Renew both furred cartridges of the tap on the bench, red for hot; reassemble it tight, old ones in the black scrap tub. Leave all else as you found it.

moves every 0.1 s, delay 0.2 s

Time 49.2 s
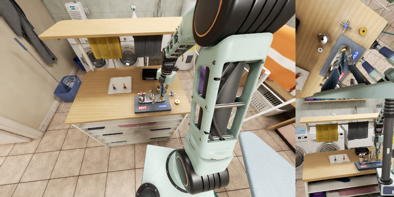C553 R525632367500600499578500437007e530507299

R500493500
R499504500
hold
hold
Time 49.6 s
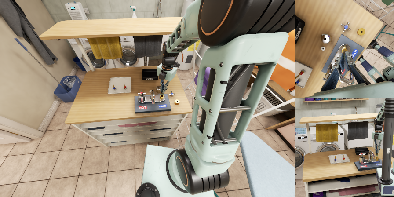C552 R525626367500600500578500437007e531505295

R497501510503497499500
R493503522506493498500
R488505534509489497500
R485506544512486497500
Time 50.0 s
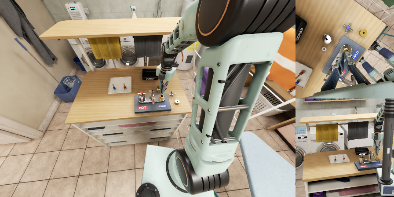C552 R524627370501600503580501440007e530506296

R483506548514485497500
R482506549514485497500
R481506550514484497500
R481506551515484497500
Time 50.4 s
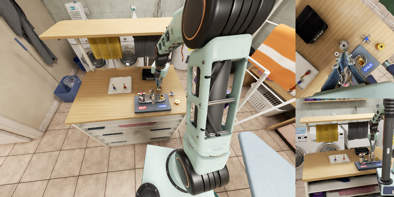C552 R517629388503598520591506458007e527510303

R482506551515484496500
R482506549515484496500
R482506550515484497500
R483505550514484497500
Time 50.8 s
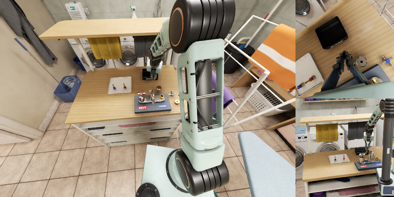C552 R509632410501592540598507482007e523516311

R483505550514484497500
R483506546514485497500
R487504537511488497500
R490502528508491498500
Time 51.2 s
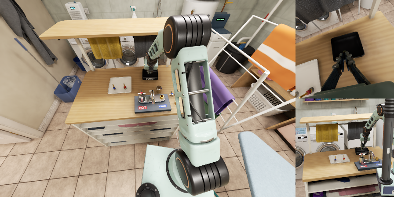C553 R501635431494583556600503506007e522525321

R496501515505495500500
R499500505
R500500500501500500500
hold
